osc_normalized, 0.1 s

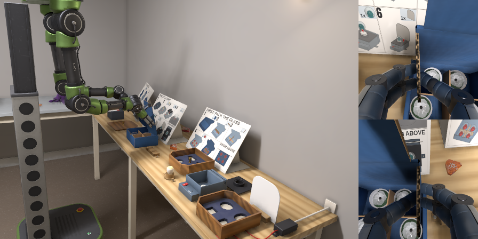R 584 -73 148, 64 0 -77, 1 -100 1, 0, tips 0 -4 143, 12 10 146, -12 8 145. L 586 91 147, 64 -2 -77, -5 -100 -1, 0, tips 0 6 143, 12 -9 147, -12 -6 144. Base. Camera -154 -1625 714, 50 82 -29, 86 -51 6

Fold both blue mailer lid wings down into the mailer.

[-0.027, -0.008, -0.009, -0.011, -0.116, -0.033, 1.00, 0.000, 0.000, 0.000, 0.000, 0.000, 0.000, 0.000, 0.000, 0.000, -0.021, 0.004, -0.016, -0.003, -0.105, -0.043, 1.00, 0.000, 0.000, 0.000, 0.000, 0.004, -0.006, 0.000, 0.000, 0.000, 0.000, 0.000, 0.000]
